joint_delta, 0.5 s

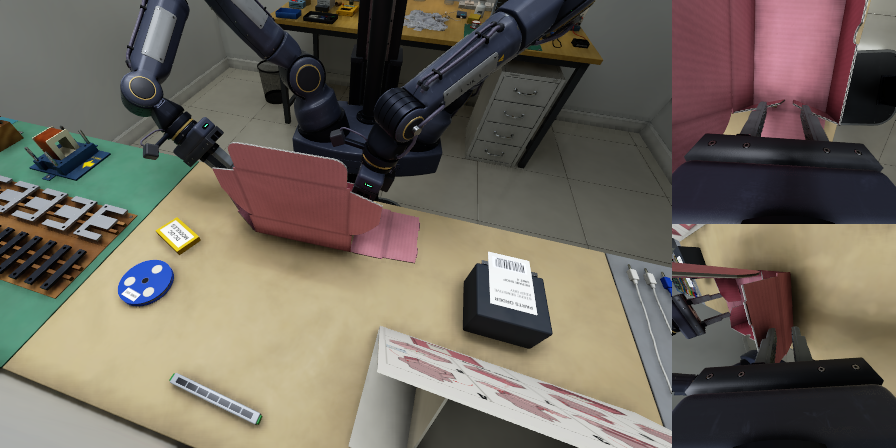R joints 59 24 37 99 9 66 -22, 413 -291 100, 7 68 -73, -8 -73 -68, 22. L joints -4 39 29 101 -33 47 -46, 448 -8 75, 8 -27 -96, -99 10 -11, 49. Torso joints 430. Base. Camera 906 7 554, -64 -8 -76, -14 99 2

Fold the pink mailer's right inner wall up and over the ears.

R489485507505509502517501 L498514490501493502503505 T499 B500500500
